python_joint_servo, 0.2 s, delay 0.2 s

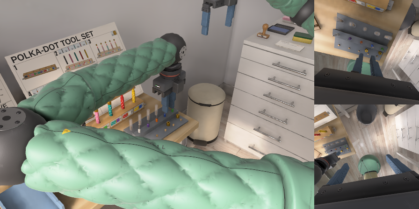R joints 93 34 -63 113 -75 116 -97, 637 -81 308, 0 0 -100, 0 -100 0, 110. L joints 102 46 -98 123 96 -86 85, 630 133 86, 1 0 -100, 15 -99 0, 21. Torso joints 443. Camera 109 635 620, 61 -53 -59, -65 -76 1
right.servo_j([1.631, 0.597, -1.091, 1.971, -1.314, 2.018, -1.699])
right.gripper.move(0.110)
left.servo_j([1.783, 0.806, -1.715, 2.149, 1.681, -1.498, 1.484])
left.gripper.move(0.021)
torso.move(0.443)

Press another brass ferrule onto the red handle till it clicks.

left.servo_j([1.777, 0.804, -1.725, 2.151, 1.671, -1.486, 1.486])
